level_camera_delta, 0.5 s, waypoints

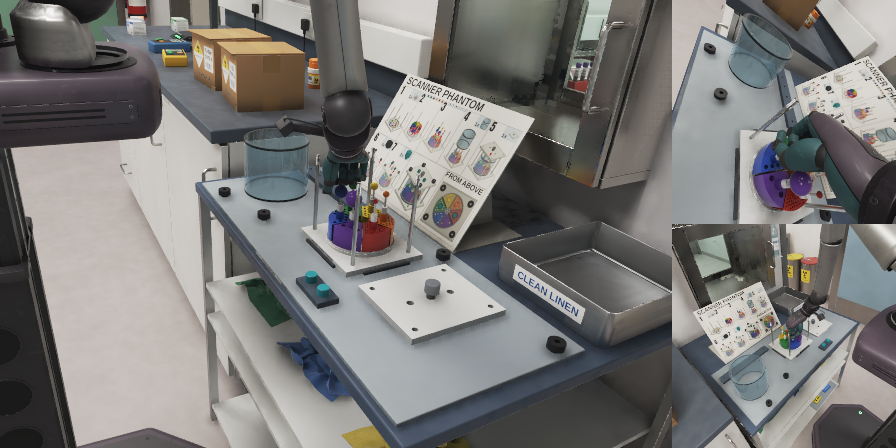R 27 430 974, 3 100 4, 6 -4 100, 0, tips 35 65 102, 21 42 64, 5 40 58, -10 38 59, -22 38 55. Base. Camera 1317, 3 44 90, 100 -6 0

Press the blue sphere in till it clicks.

R501501500500500500500t500501499i500500500m500501513r500500500l500500500 B500500500
